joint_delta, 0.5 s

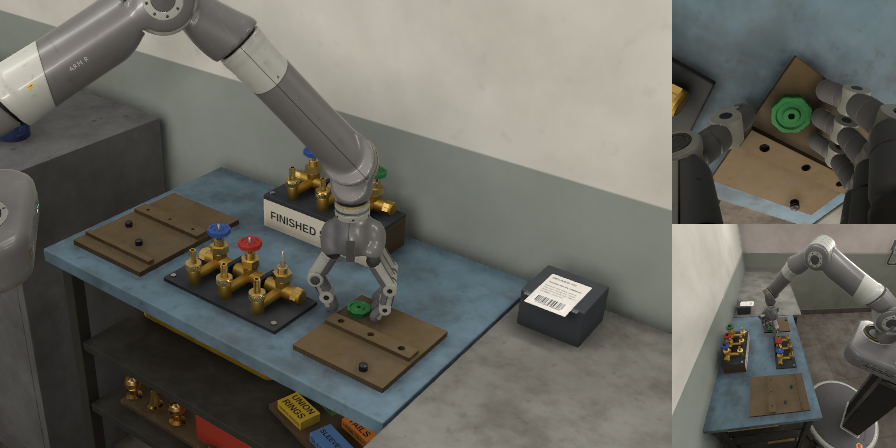R joints -13 54 -17 87 9 46 -6, 692 7 33, 5 -1 -100, 94 -32 5, 57, tips 0 -42 176, 30 39 178, 0 39 178, -30 39 178. Torso joints 809. Base. Camera 324 -1283 917, 22 85 -48, 97 -24 2

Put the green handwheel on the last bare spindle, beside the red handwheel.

R500500500502501498501474t500516498i500488499m500487498r500488499 B500500500
